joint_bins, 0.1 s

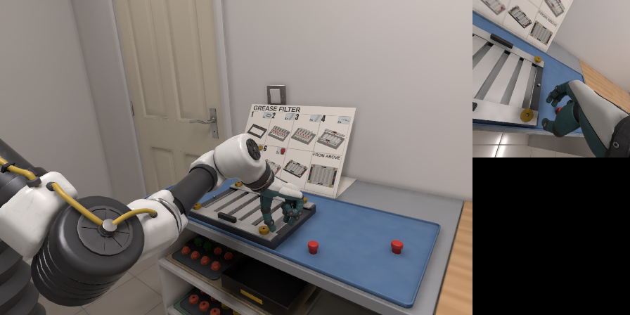R joints 1 44 92 18 -63 44, 445 -535 919, 2 -1 -100, 80 -60 3, 33, tips 14 23 124, 24 71 125, 7 71 125, -10 41 65, -21 39 59. Torso joints 441. Base. Camera -164 -690 1284, 88 37 -30, 36 -93 -7

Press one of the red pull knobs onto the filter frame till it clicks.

131 132 118 135 134 122 89 128 128 128 128 128 128 128 128 128 128 128 128 128 128 128 128 128 128 128
